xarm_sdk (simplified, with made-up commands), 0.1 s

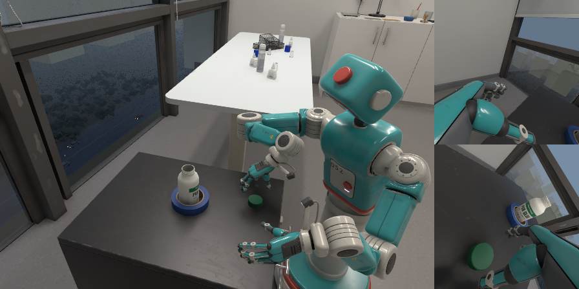R 369 -87 60, 1 0 -100, 93 -38 1, 63, tips 10 -6 81, 15 68 82, 4 69 83, -6 27 44, -14 26 39. L 526 102 147, 31 -88 -35, -95 -33 0, 63, tips 10 8 81, 14 -69 82, 3 -70 83, -8 -70 80, -19 -69 68. Camera 784 378 591, -43 -73 -53, -87 49 4
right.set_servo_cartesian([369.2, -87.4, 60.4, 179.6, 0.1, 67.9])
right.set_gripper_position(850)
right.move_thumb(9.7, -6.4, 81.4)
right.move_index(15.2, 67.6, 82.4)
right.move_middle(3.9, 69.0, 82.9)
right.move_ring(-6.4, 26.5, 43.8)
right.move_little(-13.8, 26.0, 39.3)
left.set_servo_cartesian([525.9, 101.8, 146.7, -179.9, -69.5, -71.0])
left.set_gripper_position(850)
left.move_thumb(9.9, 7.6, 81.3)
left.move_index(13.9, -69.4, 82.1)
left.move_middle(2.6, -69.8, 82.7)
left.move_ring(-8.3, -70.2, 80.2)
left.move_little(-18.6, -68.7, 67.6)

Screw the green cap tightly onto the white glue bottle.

right.set_servo_cartesian([369.0, -86.9, 38.8, 179.7, 0.1, 67.9])
right.set_gripper_position(709)
right.move_thumb(9.7, 0.0, 82.1)
right.move_index(15.2, 61.5, 83.0)
right.move_middle(3.9, 65.0, 82.9)
right.move_ring(-6.5, 26.6, 43.2)
right.move_little(-14.0, 26.0, 38.9)
left.set_servo_cartesian([526.0, 102.0, 146.7, -180.0, -69.5, -70.9])
